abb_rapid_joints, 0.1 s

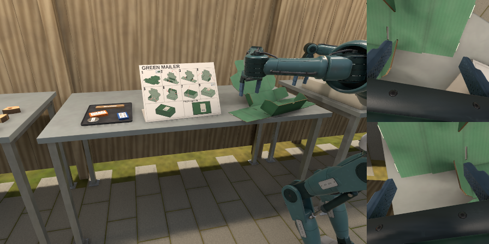R joints 82 44 -79 98 83 -92 51, 494 -199 130, 7 3 -100, -3 100 3, 102. L joints 87 49 -85 98 87 -90 47, 491 233 128, 5 -2 -100, 3 100 -2, 102. Torso joints 340. Base. Camera -339 1105 475, 79 -44 -42, -48 -88 1
T_ROB_R: MoveAbsJ [82.4,44.3,-79.3,97.8,83.3,-92.4,50.9], vmax, fine, tool0;
T_ROB_R: g_MoveTo 102.0;
T_ROB_L: MoveAbsJ [86.6,48.9,-85.2,97.9,86.7,-89.9,47.2], vmax, fine, tool0;
T_ROB_L: g_MoveTo 102.0;
Set_torso [339.7];
Set_base [0.0,0.0,0.0];

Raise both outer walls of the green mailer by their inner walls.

T_ROB_R: MoveAbsJ [79.5,47.3,-79.7,97.1,83.9,-91.4,49.1], vmax, fine, tool0;
T_ROB_R: g_MoveTo 110.0;
T_ROB_L: MoveAbsJ [84.4,51.5,-86.6,96.7,87.5,-88.7,44.9], vmax, fine, tool0;
T_ROB_L: g_MoveTo 110.0;
Set_torso [338.9];
Set_base [0.0,-0.2,0.0];
